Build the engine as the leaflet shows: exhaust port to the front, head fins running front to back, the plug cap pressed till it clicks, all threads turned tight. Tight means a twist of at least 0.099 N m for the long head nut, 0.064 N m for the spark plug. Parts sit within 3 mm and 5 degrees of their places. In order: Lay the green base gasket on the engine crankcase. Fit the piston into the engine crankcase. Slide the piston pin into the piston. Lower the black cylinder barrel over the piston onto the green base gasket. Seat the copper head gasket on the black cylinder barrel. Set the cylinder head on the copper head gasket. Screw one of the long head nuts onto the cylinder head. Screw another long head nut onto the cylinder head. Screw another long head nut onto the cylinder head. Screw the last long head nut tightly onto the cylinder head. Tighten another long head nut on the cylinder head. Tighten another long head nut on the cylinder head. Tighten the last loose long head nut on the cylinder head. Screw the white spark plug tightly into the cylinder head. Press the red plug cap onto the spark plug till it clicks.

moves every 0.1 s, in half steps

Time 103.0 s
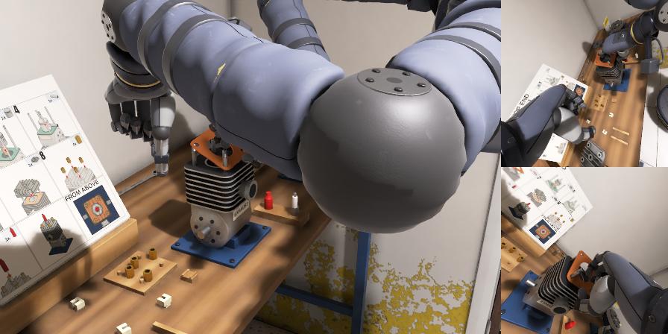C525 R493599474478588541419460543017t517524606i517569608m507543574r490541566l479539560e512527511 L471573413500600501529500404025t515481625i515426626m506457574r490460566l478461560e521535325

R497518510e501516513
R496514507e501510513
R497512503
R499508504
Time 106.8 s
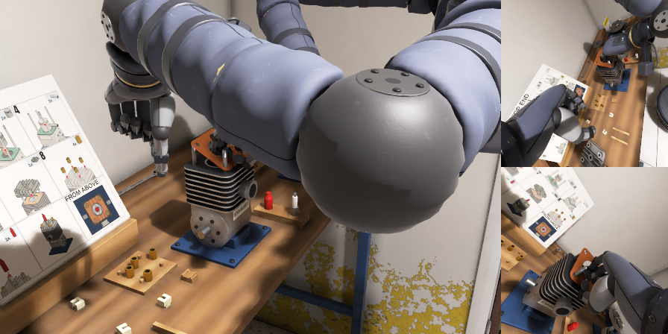C525 R492603476477588541419459543000t518541604i518559607m507544567r490541559l479540553e513531513 L471573413500600500529500404025t515481625i515426626m506457574r490460566l478461560e521535325

Rt500503499i501494497m500500497r500501497l500501498
Ri501493497m500500497
Rm500501498r500501498l500501499
Rt500502500m500501498r500501499l500501499
Rt500500501i501495497m500501500r500501500
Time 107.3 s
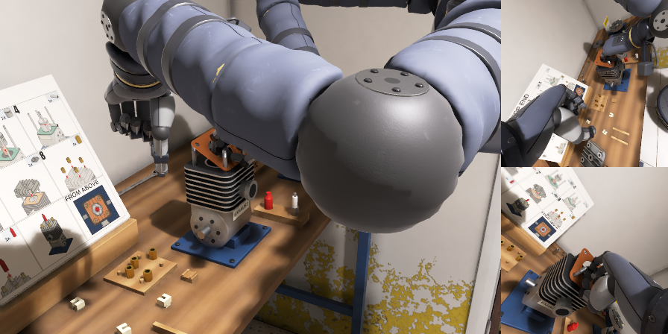C525 R492603476477588541419459543000t518544603i518558608m507545563r490542556l478542551e513531513 L471573413500600500529500404025t515481625i515426626m506457574r490460566l478461560e521535325

Rt500492503i500501499m500499504r500498502l500500502
Rt499485503i499508500m499501507r500498507l501498506
Rt500485503i499510500m499499509r500498508l501498507
Rt500489502i499508500m500500507r500500506
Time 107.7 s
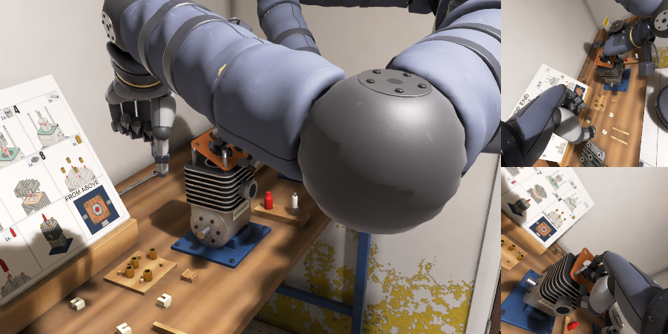C525 R493603475477588541419459543011t517529606i517566608m506544571r490540564l479540557e513531512 L471573413500600500529500404025t515481625i515426626m506457574r490460566l478461560e521535325

Rt500494500m500499504l500499503
Ri500501500r500500502
hold
hold
R500504500502500501500
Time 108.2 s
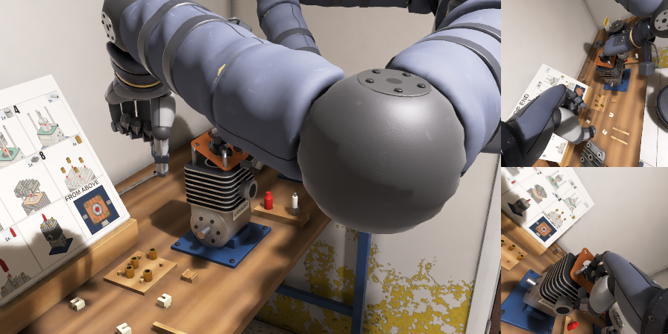C525 R493603475477588541419459543016t517525606i517568607m506543574r490540566l478539559e513531512 L471573413500600500529500404025t515481625i515426626m506457574r490460566l478461560e521535325

R500506500503500503500e499490489
R500508500502500507500e499490481
R498508499502500507500e499488481
R500506500503500505500
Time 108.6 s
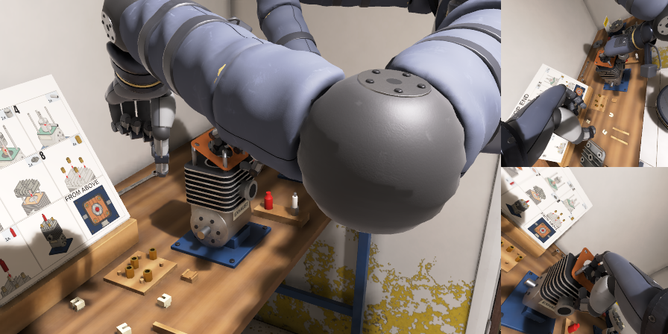C525 R492603475474587543421456542015t517526605i517568607m506543574r490540566l478539559e512530509 L471573413500600500529500404025t515481625i515426626m506457574r490460566l478461560e521535325

R500506500
Rt501500501
hold
Rt501500502
Rt501499502
R498506501t501504501i500495500
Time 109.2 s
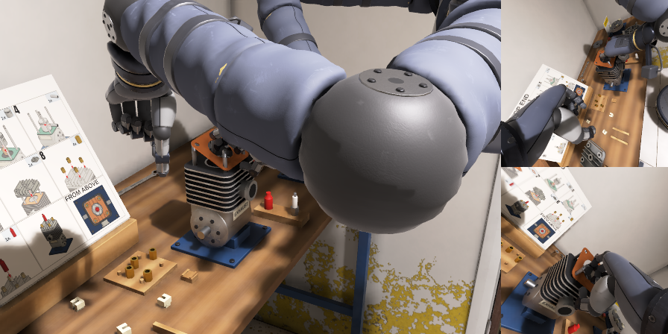C525 R493603475473586543421454541014t517527606i517568607m506543574r490540566l478539559e512530508 L472573413500600500529500404025t515481625i515426626m506457574r490460566l478461560e521535325

hold
Ri500495500
Ri501495500
Rt501502501i500499500
Rt501502501i500501500
Rt501503501
